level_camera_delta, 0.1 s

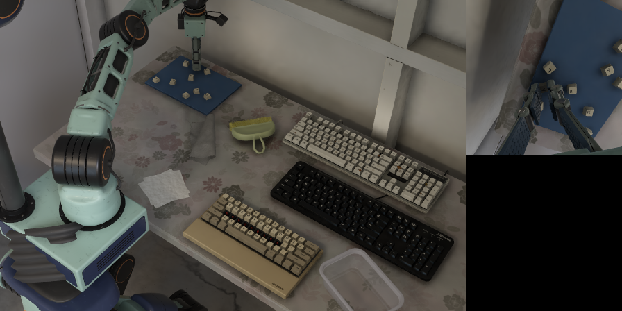R -107 1297 1687, -1 100 0, 0 0 -100, 13. Base. Camera 1332, 0 71 70, 100 0 0

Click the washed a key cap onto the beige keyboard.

R500498500500500500487 B500500500
